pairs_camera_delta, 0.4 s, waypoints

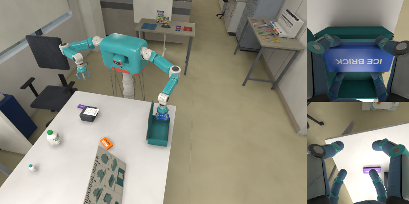R -669 -242 1647, -3 69 72, 38 67 -63, 67, tips 0 -40 123, 40 0 123, 0 40 123, -40 0 123. L 72 120 1428, -2 70 71, 81 -41 43, 76, tips 0 47 123, 46 0 123, 0 -42 123, -42 0 123. Base. Camera 2097, 2 -70 -71

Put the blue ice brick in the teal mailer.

R: position x=+0 y=-1 z=+0 grip=+1 thumb thumb_x=+0 thumb_y=+0 thumb_z=+0 index index_x=+0 index_y=+0 index_z=+0 middle middle_x=+0 middle_y=+1 middle_z=+0 ring ring_x=+0 ring_y=+0 ring_z=+0 | L: position x=-13 y=+29 z=-24 rotation rx=-0.7 ry=+0.0 rz=+0.0 grip=-15 thumb thumb_x=+0 thumb_y=-15 thumb_z=-3 index index_x=-24 index_y=+1 index_z=-5 middle middle_x=+3 middle_y=+24 middle_z=-6 ring ring_x=+23 ring_y=+1 ring_z=-6 | base forward=+0 left=+0 turn_left=+0.0
